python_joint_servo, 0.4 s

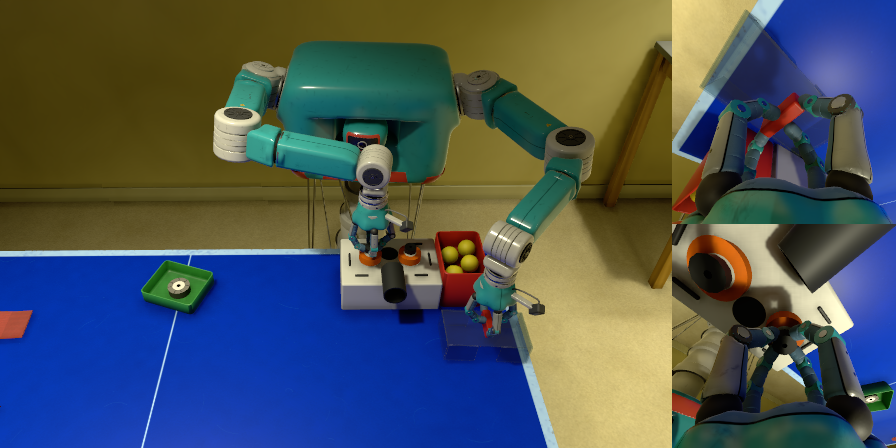R joints 103 24 -81 89 -80 83 -14, 425 21 886, 1 0 -100, 15 -99 0, 19, tips 0 -16 122, 17 0 122, 0 17 122, -16 0 122. L joints 88 50 -81 71 -83 82 42, 581 264 839, 1 -1 -100, 100 6 1, 49, tips 0 29 122, 14 0 117, 0 -33 122, -9 0 114. Torso joints 337. Base. Camera 1377 7 1773, -75 -5 -65, -7 100 0
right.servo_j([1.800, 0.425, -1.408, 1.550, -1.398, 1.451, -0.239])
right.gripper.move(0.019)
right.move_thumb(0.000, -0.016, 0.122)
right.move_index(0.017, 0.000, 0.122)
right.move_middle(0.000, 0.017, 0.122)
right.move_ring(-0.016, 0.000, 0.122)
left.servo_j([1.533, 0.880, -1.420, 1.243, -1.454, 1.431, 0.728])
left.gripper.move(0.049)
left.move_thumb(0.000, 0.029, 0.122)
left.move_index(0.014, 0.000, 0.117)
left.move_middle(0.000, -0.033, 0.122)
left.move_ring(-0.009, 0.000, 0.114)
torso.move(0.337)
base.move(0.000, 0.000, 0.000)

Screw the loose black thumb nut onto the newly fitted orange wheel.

right.servo_j([1.839, 0.429, -1.468, 1.550, -1.354, 1.401, 0.652])
right.gripper.move(0.004)
right.move_thumb(0.000, 0.013, 0.099)
right.move_index(-0.022, 0.000, 0.087)
right.move_middle(0.000, -0.023, 0.086)
right.move_ring(0.023, 0.000, 0.086)
left.servo_j([1.532, 0.879, -1.420, 1.243, -1.454, 1.430, 0.729])
left.gripper.move(0.034)
left.move_thumb(0.000, -0.002, 0.106)
left.move_index(-0.006, -0.012, 0.103)
left.move_middle(-0.007, 0.018, 0.083)
left.move_ring(0.019, 0.000, 0.077)
torso.move(0.338)
